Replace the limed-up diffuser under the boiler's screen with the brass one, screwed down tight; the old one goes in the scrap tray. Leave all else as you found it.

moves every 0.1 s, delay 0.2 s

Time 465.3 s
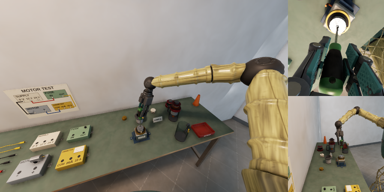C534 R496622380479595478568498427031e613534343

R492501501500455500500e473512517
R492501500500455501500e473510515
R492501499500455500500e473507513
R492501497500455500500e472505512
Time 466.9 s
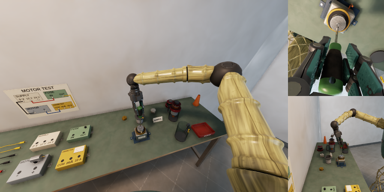C534 R493619381510595471596498528031e596539353

R508499496500555500500e535490482
R507499495500555500500e535487479
R507499495500553500500
R506500493500551500500
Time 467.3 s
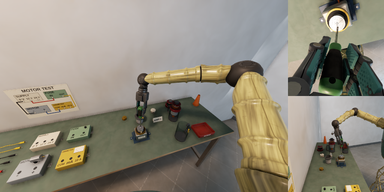C534 R496619380485595474584498446031e610535345

R504499493500548500500e519476478
R502499492500545500500e512474480
R501499492500543500500e503469481
R500499493500541500500
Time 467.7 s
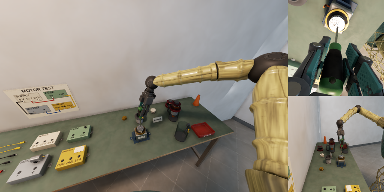C534 R498619377471595491526498403031e618524336

R499499493500539500500
R498499494500538500500
R497499494500537500500e467454483
R497499494500537499500e458453483
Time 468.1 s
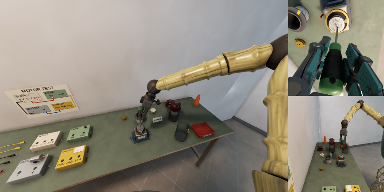C534 R498619374470595509466498406031e612506328

R497500495499537499500e446450481
R495499495500537500500e437451478
R494499495500538500500e431455476
R494499496500539500500e426461475
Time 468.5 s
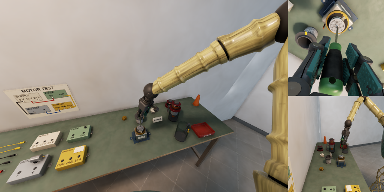C534 R497619372479595523421498439031e590485319

R494499497500540499500e424468475
R493500498500542499500e426477477
R492500499500548500500
R492500500500553500500
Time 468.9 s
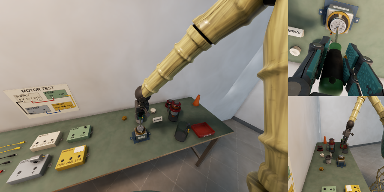C534 R495619370497595530400498495031e557471309

R492500502500555500500e439501488
R493500503500551500500e455506496
R496500502500532500500
R499499501500511500500
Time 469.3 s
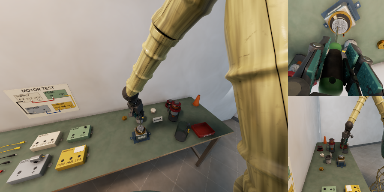C534 R492619371520595523427498569031e531470303

R501499499
hold
R500500501
R498500506
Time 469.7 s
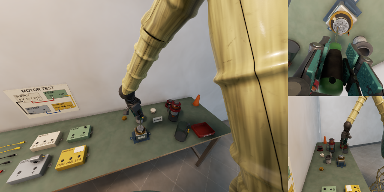C534 R491619371522595521435498576031e528470303

R497501509500500501500
R498503507
R500505502500499500500
R501506499500495500500
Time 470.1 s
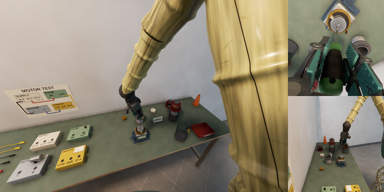C534 R490620374521595521435498576031e528472305

R501506498500488500500
R503504497500475500500e520498504
R505501496500462500500e537496506
R507500497500456500500e547498509
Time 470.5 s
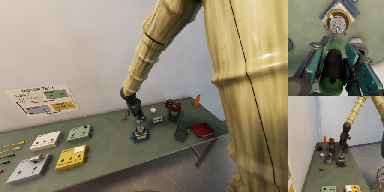C534 R491622373517595525420498560031e532472306

R507500498499455500500
R506500500499456499500
R505500500499456499500e573518525
R505500501499457499500e583528529
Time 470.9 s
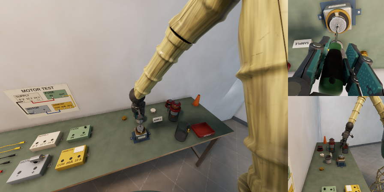C534 R494622372497595531400498497031e553472311

R507500502499459500500e584537528
R506500503499460501500e581544526
R505500504499462500500e571548524
R503500504500463500500e560550521
